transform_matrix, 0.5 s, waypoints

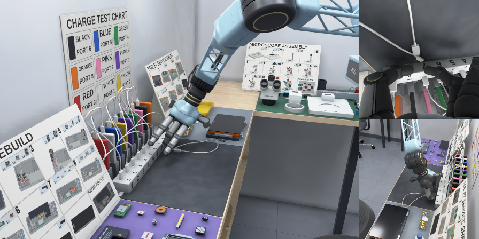R 770 -106 31, 47 11 -88, 19 96 22, 23, tips 0 -25 158, 30 124 157, 0 22 160, -30 125 157. Base. Camera 640 1054 574, 7 -93 -36, -100 -8 1
matrix: -0.865 0.187 0.465 0.770 0.266 0.957 0.111 -0.106 -0.425 0.220 -0.878 0.031; gripper: 0.023; thumb: 0.000 -0.025 0.158; index: 0.030 0.124 0.157; middle: 0.000 0.022 0.160; ring: -0.030 0.125 0.157
base: 0.000 0.000 0.000

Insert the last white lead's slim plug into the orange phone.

matrix: -0.865 0.187 0.466 0.756 0.267 0.957 0.111 -0.109 -0.425 0.220 -0.878 0.058; thumb: 0.000 -0.025 0.157; index: 0.030 0.125 0.157
